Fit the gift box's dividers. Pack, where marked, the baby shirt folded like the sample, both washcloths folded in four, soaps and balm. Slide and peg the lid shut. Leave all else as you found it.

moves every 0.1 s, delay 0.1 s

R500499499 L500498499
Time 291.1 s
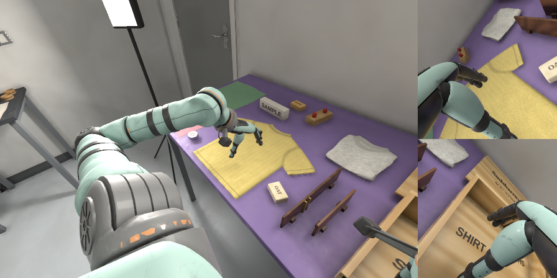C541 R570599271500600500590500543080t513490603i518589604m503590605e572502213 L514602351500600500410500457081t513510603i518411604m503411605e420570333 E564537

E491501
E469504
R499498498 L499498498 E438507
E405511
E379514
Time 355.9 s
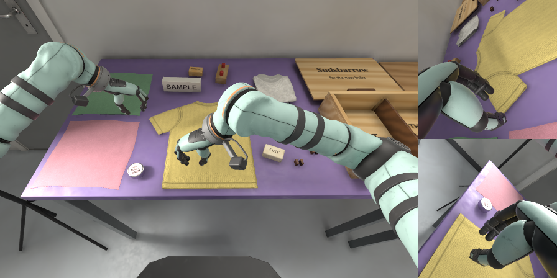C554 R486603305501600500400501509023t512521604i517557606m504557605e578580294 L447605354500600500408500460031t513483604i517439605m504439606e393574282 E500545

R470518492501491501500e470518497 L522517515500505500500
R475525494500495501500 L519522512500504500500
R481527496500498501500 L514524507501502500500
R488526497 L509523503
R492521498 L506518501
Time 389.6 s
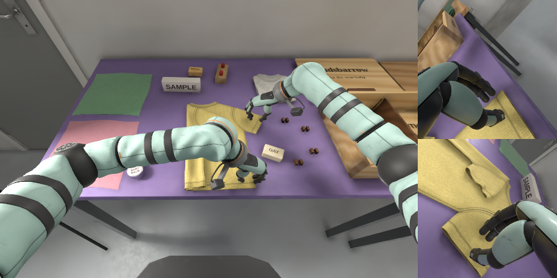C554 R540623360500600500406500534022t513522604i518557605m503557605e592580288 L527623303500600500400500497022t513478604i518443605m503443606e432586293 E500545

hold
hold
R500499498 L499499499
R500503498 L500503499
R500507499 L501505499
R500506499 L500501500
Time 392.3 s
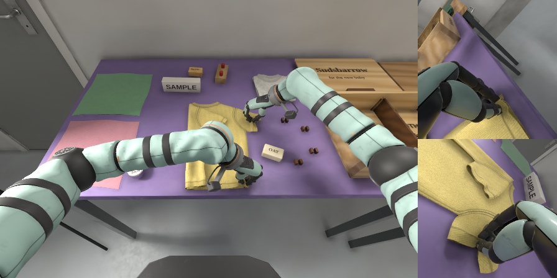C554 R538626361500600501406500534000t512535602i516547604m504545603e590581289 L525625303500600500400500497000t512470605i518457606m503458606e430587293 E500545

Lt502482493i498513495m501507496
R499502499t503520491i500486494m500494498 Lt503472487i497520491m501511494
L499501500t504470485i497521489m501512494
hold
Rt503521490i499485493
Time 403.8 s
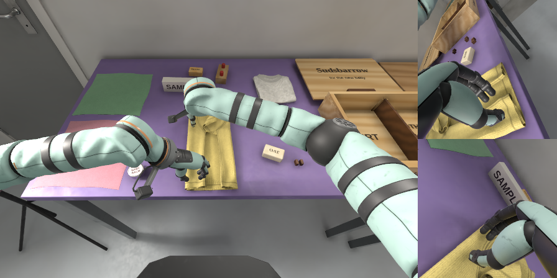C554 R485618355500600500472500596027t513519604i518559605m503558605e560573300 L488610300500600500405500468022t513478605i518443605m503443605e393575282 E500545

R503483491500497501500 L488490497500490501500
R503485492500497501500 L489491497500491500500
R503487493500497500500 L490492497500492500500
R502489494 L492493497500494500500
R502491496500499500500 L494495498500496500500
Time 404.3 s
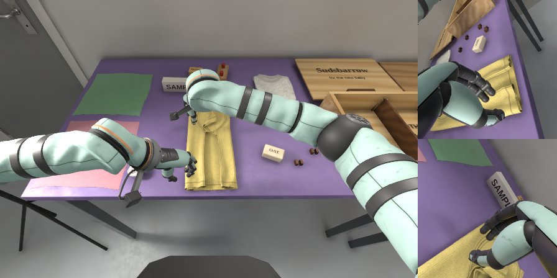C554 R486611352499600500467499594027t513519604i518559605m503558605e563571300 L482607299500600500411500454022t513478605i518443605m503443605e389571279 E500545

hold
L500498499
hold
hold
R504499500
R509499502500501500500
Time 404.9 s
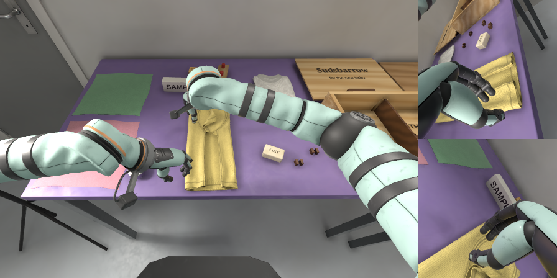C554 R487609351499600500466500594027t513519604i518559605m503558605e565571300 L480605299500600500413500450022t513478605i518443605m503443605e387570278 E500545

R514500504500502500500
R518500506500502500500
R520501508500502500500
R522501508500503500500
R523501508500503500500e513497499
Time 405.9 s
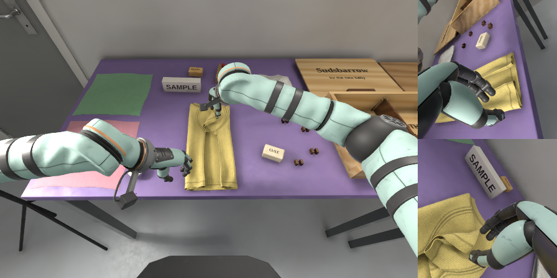C554 R507613360499600500473500596027t513519604i518559605m503558605e578571298 L480605299500600500413500451022t513478605i518443605m503443605e387570278 E500545

R507517503
R497517501
R487512500
R479505498
R477501497
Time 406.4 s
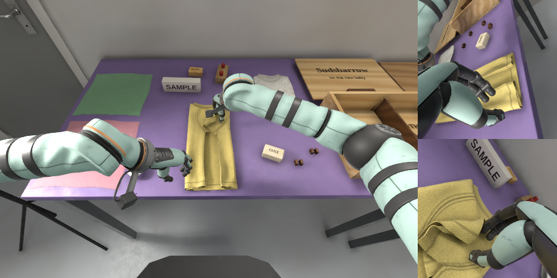C554 R506622361500600500474500597027t513519604i518559605m503558605e573575297 L480605299500600500413500450022t513478605i518443605m503443605e387570278 E500545

R476499497
R476498497
R477499497
R477499498
R477497497
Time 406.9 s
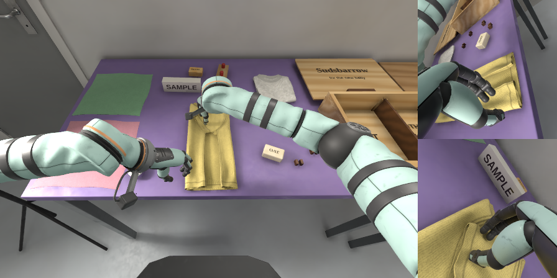C554 R493622361500600500474500597027t513519604i518559605m503558605e562575299 L480605299500600500413500451022t513478605i518443605m503443605e387570278 E500545

R482493495
R488488492501498500500
R496483490501497500500
R503479488500496500500e510491504
R506478487500495500500
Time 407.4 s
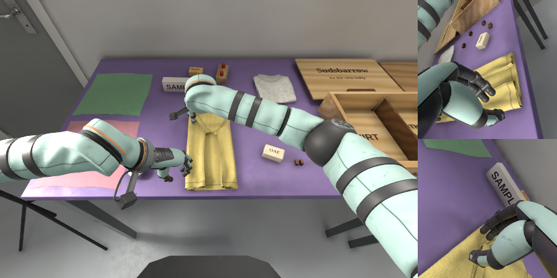C554 R486617357500600500471500596027t513519604i518559605m503558605e560573300 L480605299500600500413500451022t513478605i518443605m503443605e387570278 E500545

R508479488500496500500
R512483487499495500500
R516488485499494500500
R519491485500494500500
R520494485500494500500
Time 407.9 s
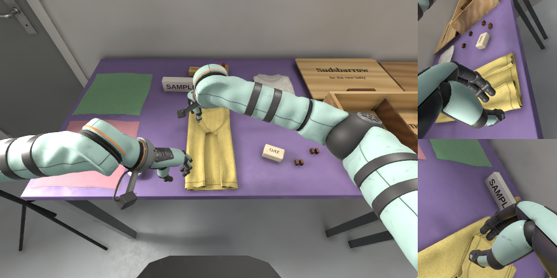C554 R491609351500600500462500593027t513519604i518559605m503558605e569571300 L480605299500600500413500451022t513478605i518443605m503443605e387570278 E500545

R520495485499494500500
R520495485499493500500
R520494485500493500500
R520494485500494500500
R520495485499494500500
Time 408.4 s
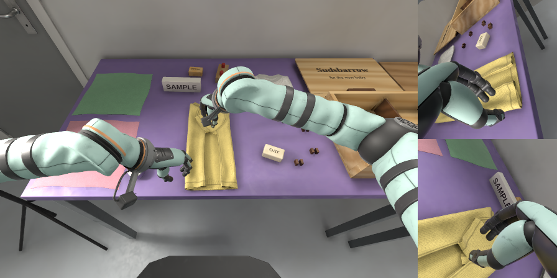C554 R502606342500600501450499587027t513519604i518559605m503558605e585570295 L480605299500600500413500451022t513478605i518443605m503443605e387570278 E500545

R519495485499494500500
R519495485500493500500
R519495485500493500500
R518495486499494500500
R516495488499495500500
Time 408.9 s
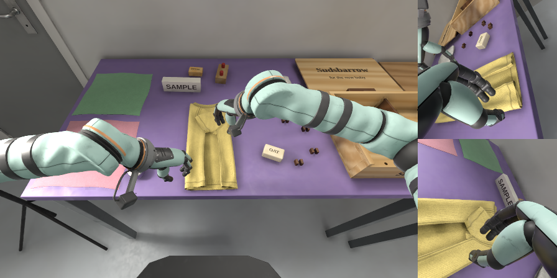C554 R513604334499600500440499580027t513519604i518559605m503558605e598569289 L480605299500600500413500451022t513478605i518443605m503443605e387570278 E500545

R512496490500496499500
R508497493
R505498496500499500500
hold
hold
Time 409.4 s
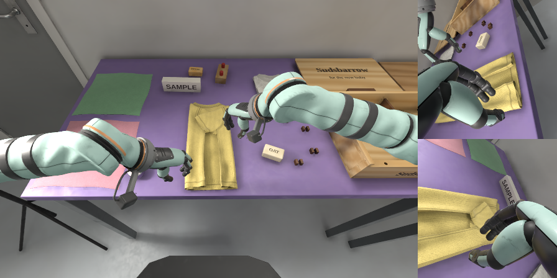C554 R518603331500600500436500577027t513519604i518559605m503558605e602568287 L480605299500600500413500451022t513478605i518443605m503443605e387570278 E500545

hold
hold
hold
R499499500
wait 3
R500499502t500502500 L501499505500498500500t500501500i500499500m500499500
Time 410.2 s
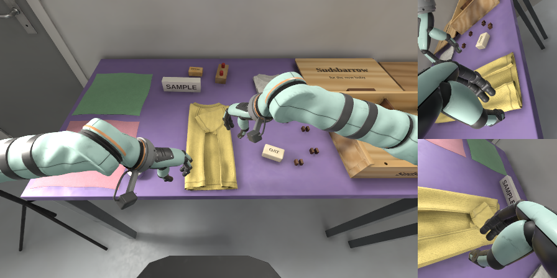C554 R517603331500600500436500577027t513519604i518559605m503558605e602568287 L480605299500600500413500451022t513478605i518443605m503443605e387570278 E500545

R500499506500501500500t500507499i500497500m500499500 L501499511500497500500
R500500511500502500500t500502500i500499500m500500501 L501499518500496500500
R499501515500503500500t500499500 L501500524500494500500t500501500
R499501517500503500500 L502500529500493500500
R499501519500503500500t500498500 L502500532501492500500
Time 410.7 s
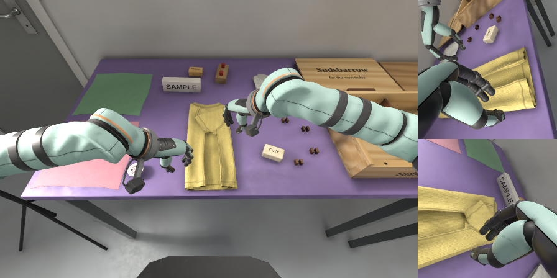C554 R517604337500600500438500579024t513522604i518558605m503558606e599568289 L481606308500600499417500444024t513479605i518442605m503442605e390570281 E500545

R499501519500504500500m500499499 L502499532501492500500
R499501519501504500500 L502499532501492500500
R499500519501503500500 L502499532501492500500
R499500519501503500500 L503500532500492500500e515505509
R499501519501503500500 L502500532500492500500
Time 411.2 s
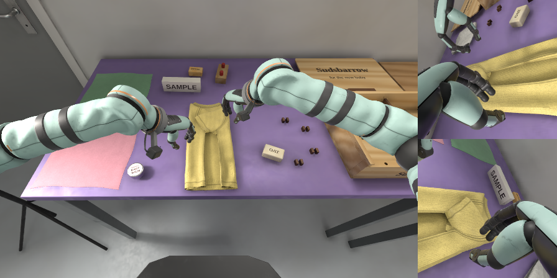C554 R517605347500600500443500582024t513521604i518558605m503557605e594568291 L482606325500600500426500433025t513479605i518442605m503442605e395570285 E500545

R499501519500503500500 L502499532501492500500
R499501519500504500500 L502500532501492500500
R499501519501504500500 L502500532501492500500
R499501519501503500500 L502499532501492501500
R499501519501503500500 L502499533501492501500
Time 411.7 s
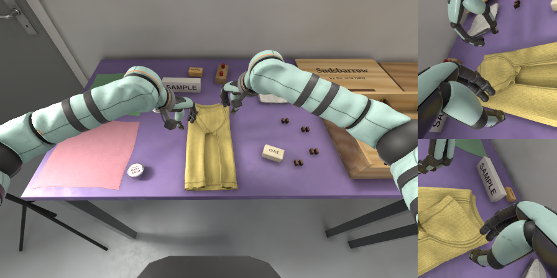C554 R516607360500600500449500586024t513521604i518558605m503557605e586569295 L483607345500600499438499421025t513479605i518442605m503442605e405571292 E500545

R499501519501504500500 L502500533501493500500
R499502518500504500500 L502500532501493500500
R498506516500503500500 L502500532501492500500
R499509515501502500500 L502500532502492500500
R499513512501502500500 L503507529501493500500
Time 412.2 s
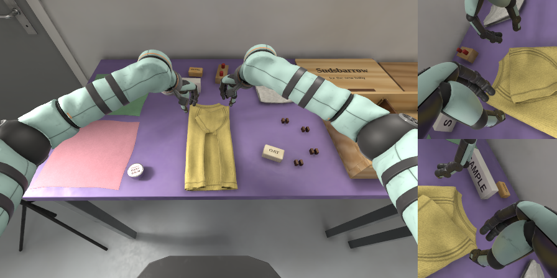C554 R515609369500600499454501589024t513521604i518558605m503557605e580569298 L484608362499600499449499414025t513479605i518442605m503442605e415570297 E500545

R498515508501502500500 L505514525501494500500
R499515506501502500500 L505519519501496500500
R499513505 L504520513501498500500
R499510503500501500500 L503517508501498500500
R499507502 L502511505
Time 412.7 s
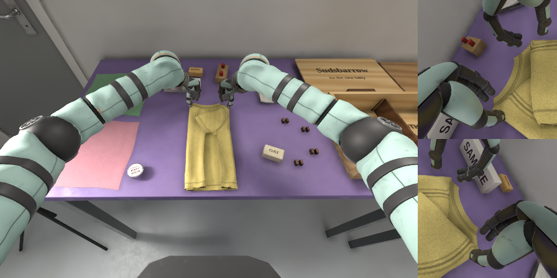C554 R514618375500600500457500590024t513521604i518558605m503557605e573572298 L486618376500600499457499410025t513479605i518442605m503442605e428572299 E500545

L501505502
hold
hold
hold
hold
hold
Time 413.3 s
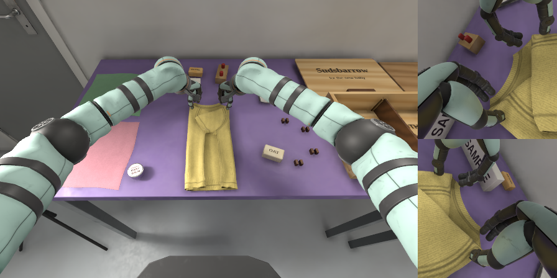C554 R514620376500600500457500590024t513521604i518558605m503557605e572573298 L487620377500600499458499409025t513479605i518442605m503442605e429573299 E500545

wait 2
R500504498 L500503498
R499514497 L500512496
R498517496 L500514496
R499510497 L500509497
R500504498 L500503498
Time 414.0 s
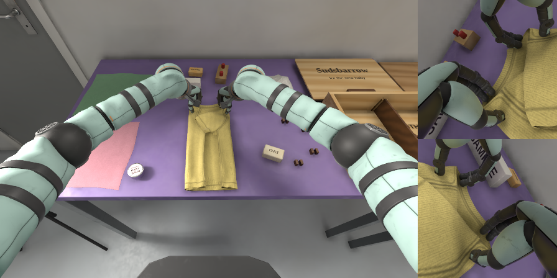C554 R514625375500600500457500590024t512521604i518558605m503557605e571575298 L487625377500600500458500409024t512479604i518442605m503442605e430575299 E500545

L500503499
R500503500
Rt501501500i500499500 L500502500t501502500
Rt502505499i500496499m500498499
R500502499t502510498i500494498m500497499 Lt502502500
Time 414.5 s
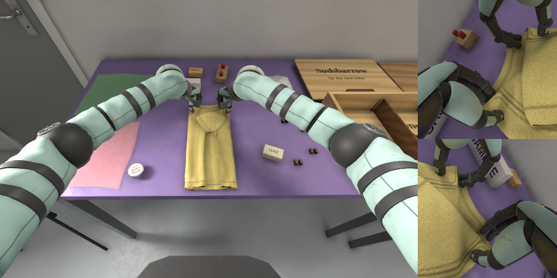C554 R514625376500600500457500590023t512522604i518557605m503557605e571575298 L487625377500600499458499409023t512478604i518442605m503442605e431575300 E500545

Lt502503501
Ri500497500 L500501500m501500500
Rt501501500 Lt502502501
Rt500498501i500501501m500500501 Lt501496500i500502500m500502500
Rt500497502 Lt501492498i499505499m500503499
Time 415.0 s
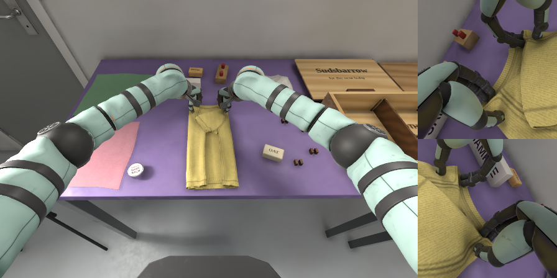C554 R514626376500600500457500590011t513529602i518552604m503555604e571576298 L487625377499600499458499409024t512479604i518443605m504442605e431575299 E500545

Rt500496502i500502501 Lt501492498
Lt501495499
Rm500499500 Lt501499500i500500501m500501500
Lt500502501i500499501m500500501
Rt500496501 Li500498501
Rt500497501m500499500 Lt500501501i501500500m500501501
R501502498t501504499i500495499m500497499 L499501498t501493498i500505498m500504499
R502502497t501513496i500489497m500494498 L498501497t502484495i500511496m500507498
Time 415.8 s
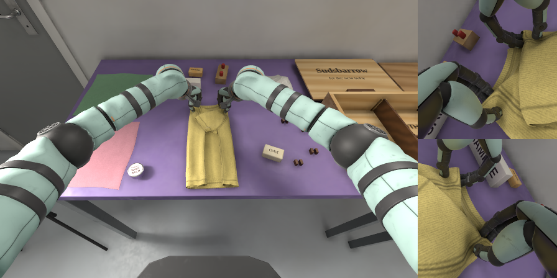C554 R514625376500600500457500590012t513529603i518553605m503554605e571576298 L487625377500600500458499409015t513473603i518446605m504445605e430575299 E500545

R502502496t502520492i499484494m500491497 L498501496t503478491i499515494m500509496
R502502496t502518492 L499501496
R502501496t502516493i499488495m501494498 L499501496i500510496m500506498
R503502495i500487495m501495499 L498501496
R503502495 L498501495t502485494i500511496
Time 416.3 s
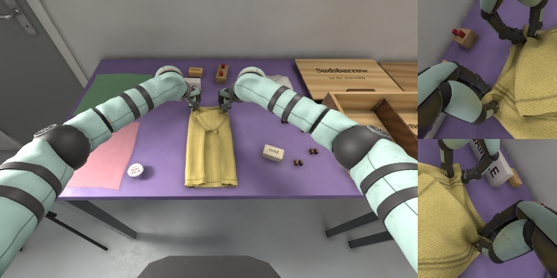C554 R514626374500600500457500590000t513536601i517549604m504547603e573576297 L486626375500600500458500409000t514464601i518452603m504451603e428576298 E500545

R503502496t502516492i500485494m500495498 L498501495t502485493i499512496m500506498
R502503497t502516492i499484494m500494498 Lt502484493
R501503498 L499502499i499514495m500507498
Rt502517492 L499503499t502483493
Ri500484493 Lt502483492m500507497
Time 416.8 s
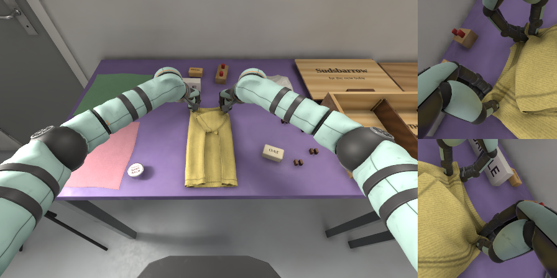C554 R515626373499600500457499590000t513537601i516549605m504546604e574577297 L486626375500600500458500409000t514464602i520452604m503452604e427577298 E500545

Rm500494498 Lt501482491i497514494m501508497
Ri500483493
Rt503518491 L499502499
hold
Lt503482491
Rt504519491 Li502515494
Rm501494497
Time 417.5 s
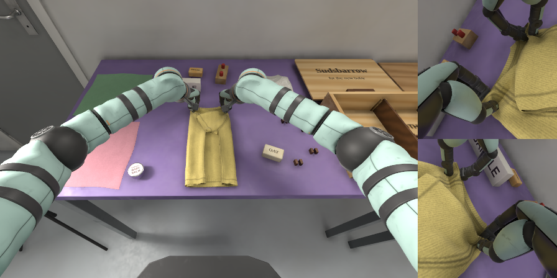C554 R515626373499600500457499590000t512536602i514549605m503545604e574577297 L486626375500600500458500409000t513464602i515452604m504453604e427577298 E500545

R502501499 L499500499
R502498498500501499500 L500497498t501481491
R501493498i502482493 L500492497t501481491
R501488497 L500487496m500507497
R501483496i500482492 L500484495m500507497
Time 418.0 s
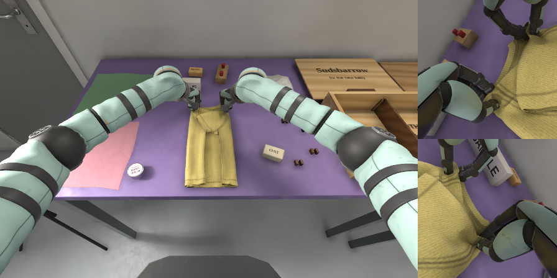C554 R515624372500600500458500591000t513537602i520547605m504545604e576575296 L486624373500600499458499409000t514462601i521454604m504454604e426575297 E500545

R500481495t503519491i495486493m500493497 L500482494
R500482494 L501482493501500500500t502483491
R500483493 L501483492i495514494
R500484490501500501500t503520490m500492496 L500484490501500500500
R500486488502501501500 L500486487502500499500
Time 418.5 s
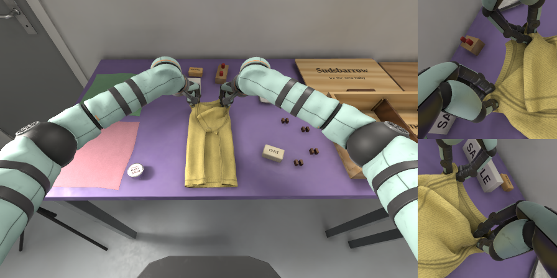C554 R515615370500600501458499591000t512538602i523544604m503545604e579572296 L486615370500600501458501409000t513462601i519453605m504455604e422573298 E500545

R500487486502501501500 L500487486503500499500t503482491i499516492
R500487485502500501500 L500487486502500499500m500507497
R500488485503499501500 L500487485502500499500
R500488486503500501500 L500488485503500499500i498516493
R500488486502500501500 L500489486503500498500
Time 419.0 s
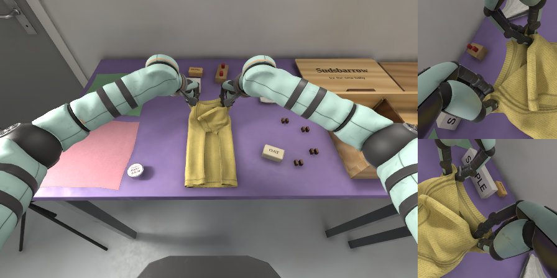C554 R515609363498600505458494591000t512538602i523544604m502545604e585572295 L486609364501600505458505409000t513462601i519453605m504454604e416573296 E500545

R500489485502500502500 L500489485502500498500
R500491484503500502500 L499490484502500499500
R501492483503500501500 L500492483503500499500
R500493483502500501500 L500494482503500499500
R500495482502500501500 L500495482503501499500
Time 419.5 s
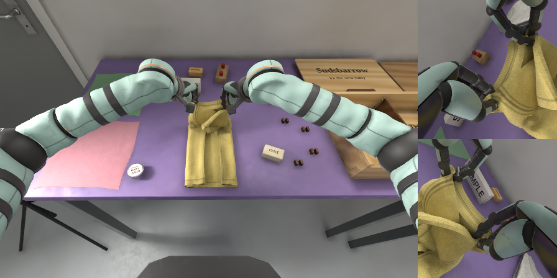C554 R515604355495599511459488590000t512538602i523544604m502545604e591572291 L486604355504599512459513410000t513462602i519453605m504455604e409574293 E500545

R500496482503500501500 L500496482503500498500
R500496482503500502500 L500496482502500498500
R500497483503500502500 L500496483502500499500
R500496485502500501500 L500497485502500499500
R500497488502500501500 L500497488502500499500
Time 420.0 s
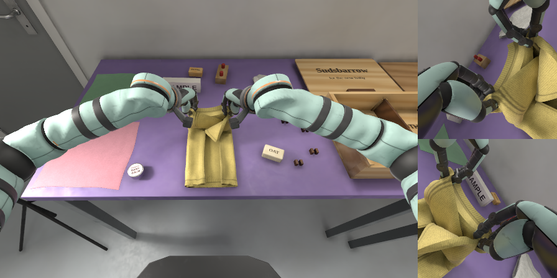C554 R515602347493598517459482589000t512538602i523544604m502545604e595574288 L486602347507598517459518411000t513462602i519453605m504455604e406576290 E500545

R500497491 L500497491
R500498494 L500499494
L500499497
hold
hold
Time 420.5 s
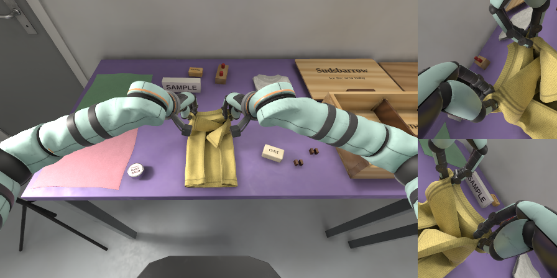C554 R515602343492598518459480589000t512538602i523544604m502545604e597575287 L486602343508598518459520411000t513462602i519453605m504455604e404577289 E500545

hold
L500498499501500500500
hold
hold
L500499499
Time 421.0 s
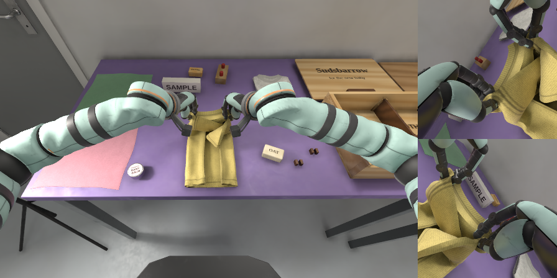C554 R515602343492598518459480589000t512538602i523544604m502545604e597575287 L486602344508598519459520411000t513462602i519453605m504455604e404577289 E500545

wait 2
R500499496501500500500 L500499496
R500500492 L500500492501501499500
R501501489501499501500 L500501488
R501501486502499501500 L501501486501500499500
R500502484502499501500 L501502484502500499500
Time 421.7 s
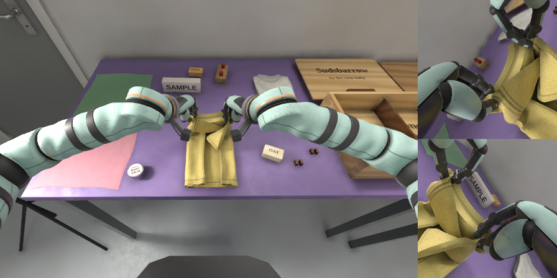C554 R515602340491598519459479589000t512538602i523544604m502545604e598576286 L486602341509598520458522412000t513462602i519453605m504455604e403578288 E500545

R500503483502499501500 L500503483502501499500
R500503482502499501500 L500503482502501499500e494505494
R501503482502499501500e506504493 L501503482502501499500e495505494
R501503482502499501500 L501503482502501499500e496508493
R500504482502499501500 L501504482502500499500e497509492
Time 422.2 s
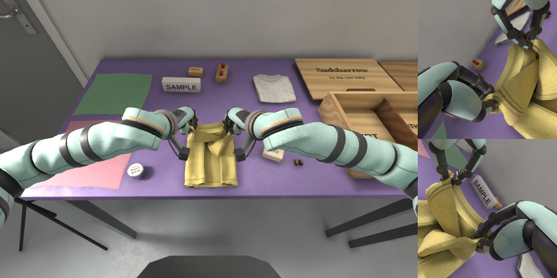C554 R515605330489596524458474587000t512538602i523544604m502545604e602580281 L487604331511596524458526413000t513462602i519453605m504455604e400583283 E500545

R500505482 L500505482502500499500e497509492
R501506483502500501500 L500506482502501499500
R500507483502499501500 L500507483502501499500
R500506483502499501500 L500507484
R500507484502500501500 L500507484502501499500
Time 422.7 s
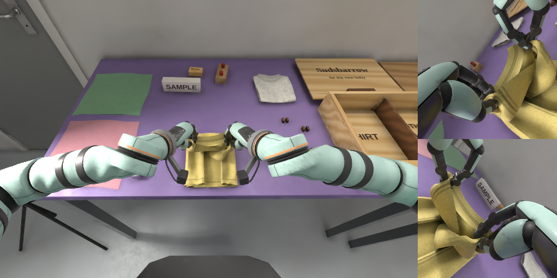C554 R515608321487595527457470585000t512538602i523544604m502545604e604586275 L487608322513595527458531415000t513462602i519453605m504455604e398588278 E500545

R500508484502500501500 L500507484
R500507484502499501500 L500507483502500499500
R501508484502499501500 L500508484502500499500
R500509484502499501500 L500509485502501499500
R500509485502499501500 L500510485502501499500
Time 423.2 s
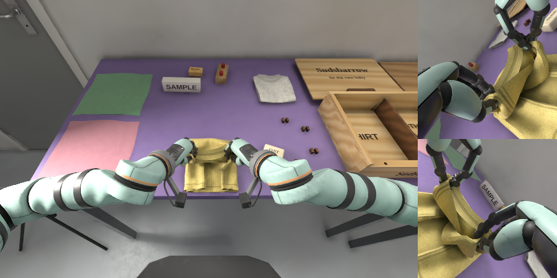C554 R515613314485594530457466584000t512538602i523544604m502545604e605590270 L487613315515594530458534416000t513462602i519453605m504455604e397593273 E500545

R500509487 L500509486502501499500
R500509489501499501500e503503492 L500508489502501499500e496503492
R500506491 L500507491
R501504493 L500504494
R501501496501500500500 L500501496
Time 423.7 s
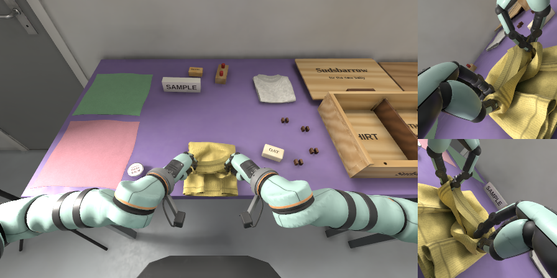C554 R515618307482593532456463582000t512538602i523544604m502545604e607594264 L487618308517593533457538418000t513462602i519453605m504455604e395597267 E500545

R500499499
L500499499
hold
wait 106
R500497499 L500497499
R500495499 L500494500
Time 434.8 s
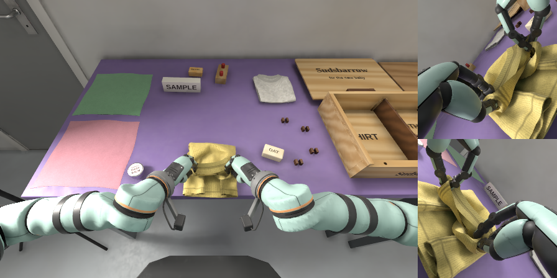C554 R515618307482593533456462582000t512538602i523544604m502545604e607595263 L487619308517593533457537418000t513462602i519453605m504455604e395597267 E500545

R500493500 L500492500
R499491500 L499490499500501500500
R499489500 L499488499
R499488499 L499488499
R500490497 L499489496
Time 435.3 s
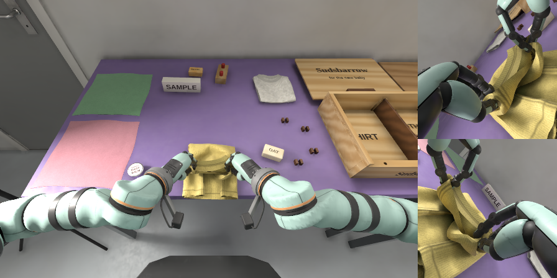C554 R515614307482593533456462582000t512538602i523544604m502545604e607593265 L487614308518593533456537418000t513462602i519453605m504455604e395595268 E500545

R500492494 L499492492
R500497492e498508493 L500498490
R500503492e497516485 L500502489
R500506493e498513486 L500506491501501499500
R500508495500499500500e501505491 L500509493
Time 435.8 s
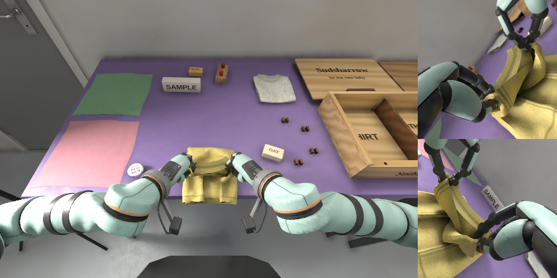C554 R515613305482593533456462582000t512538602i523544604m502545604e606597262 L486612304518593533456537418000t513462602i519453605m504455604e395597267 E500545

R500508496 L500509495500501500500
R500507496 L500508495
R500505497 L500505496
R500503498 L500503497
R500501498500499500500 L500501498
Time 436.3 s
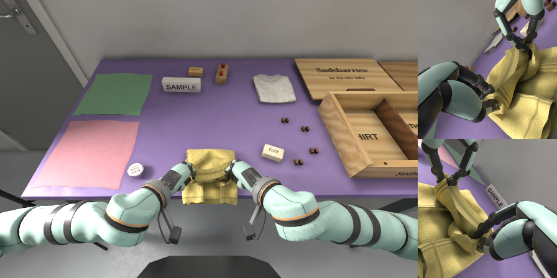C554 R515618303482593533455463581000t512538602i523544604m502545604e606599258 L486618302519592533455538419000t513462602i519453605m504455604e394598263 E500545

hold
hold
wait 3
R500500499 L500500499499500501500
R500501500499500499500 L500501499
R500502500498500499500 L500502499498500501500e500496504
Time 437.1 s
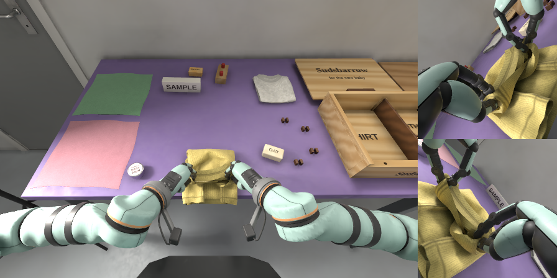C554 R515619303482593532455463581000t512538602i523544604m502545604e607599258 L486618301518593532455537419000t513462602i519453605m504455604e394599263 E500545

R499503499497500499500 L500503499497500501500e500496505
R499504499497500498500 L500504500497500502500
R500504500497500498500 L500504500497500502500
R500504500497501498500 L500504500497500502500
R500504500497501498500 L500504499497500502500
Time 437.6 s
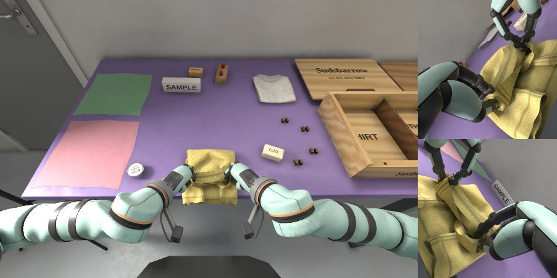C554 R515621303485595527454469583000t512538602i523544604m502545604e605599260 L486621301515595527454531417000t513462602i519453605m504455604e395598265 E500545

R500504499497500498500 L500504499497500501500
R500504499497500498500 L500504500497500501500
R500504500497500499500 L500504500497500502500
R500503500498500499500 L501503499497500502500
R500498499500500500500 L500498499500500500500
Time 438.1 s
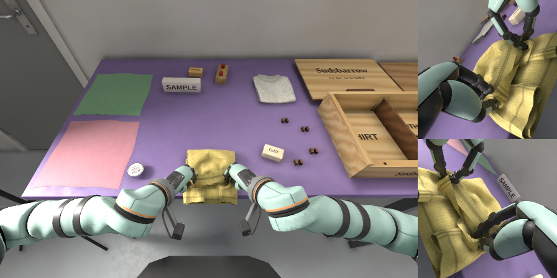C554 R515624303488597522453475585000t512538602i523544604m502545604e604600261 L486624302512597523453526416000t513462602i519453605m504455604e396598266 E500545

L499498500502500499500
hold
L500499499
hold
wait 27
R500499501 L500500501
